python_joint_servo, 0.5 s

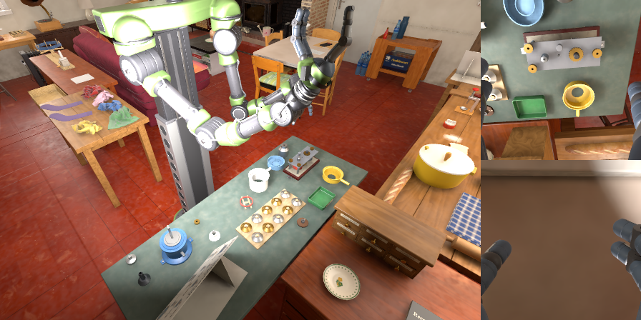R joints -11 53 76 -6 18 -15, 721 -56 1748, -15 22 96, -98 6 -16, 96, tips 0 -57 145, 12 56 146, -12 56 146. L joints 33 2 125 -28 -97 -144, 385 480 1109, 0 0 -100, 17 99 0, 126, tips 0 75 145, 12 -74 147, -12 -74 147. Torso joints 785. Base. Camera 1036 -610 1875, -55 51 -66, 70 72 -3
right.servo_j([-0.194, 0.931, 1.332, -0.098, 0.316, -0.264])
right.gripper.move(0.096)
right.move_thumb(0.000, -0.057, 0.145)
right.move_index(0.012, 0.056, 0.146)
right.move_middle(-0.012, 0.056, 0.146)
left.servo_j([0.576, 0.040, 2.190, -0.497, -1.698, -2.515])
left.gripper.move(0.126)
left.move_thumb(0.000, 0.075, 0.145)
left.move_index(0.012, -0.074, 0.147)
left.move_middle(-0.012, -0.074, 0.147)
torso.move(0.785)
base.move(0.000, 0.000, 0.000)

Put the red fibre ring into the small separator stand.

right.servo_j([-0.262, 0.842, 1.314, -0.197, 0.015, -0.238])
right.move_thumb(0.000, -0.058, 0.145)
